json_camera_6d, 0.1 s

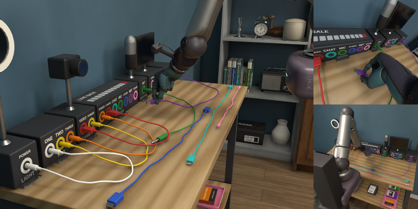R -1 -17 1100, -28 94 20, -36 -29 89, 3, tips 16 34 123, 16 59 124, 7 45 62, -10 43 56, -22 42 51. Base. Camera 1196, 0 -95 -32
{"arm": {"position": [-0.001, -0.017, 1.100], "rotation": [-0.893, -0.173, -0.416, -0.357, -0.293, 0.887], "gripper": 0.003, "thumb": [0.016, 0.034, 0.123], "index": [0.016, 0.059, 0.124], "middle": [0.007, 0.045, 0.062], "ring": [-0.010, 0.043, 0.056], "little": [-0.022, 0.042, 0.051]}, "base": [0.000, 0.000, 0.000]}

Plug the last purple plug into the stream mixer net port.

{"arm": {"position": [-0.009, -0.025, 1.127], "rotation": [-0.956, -0.271, -0.115, -0.022, -0.322, 0.946], "gripper": 0.000, "thumb": [0.019, 0.058, 0.113], "index": [0.021, 0.036, 0.113], "middle": [0.006, 0.044, 0.063], "ring": [-0.010, 0.043, 0.056], "little": [-0.022, 0.042, 0.051]}, "base": [0.000, 0.000, 0.000]}
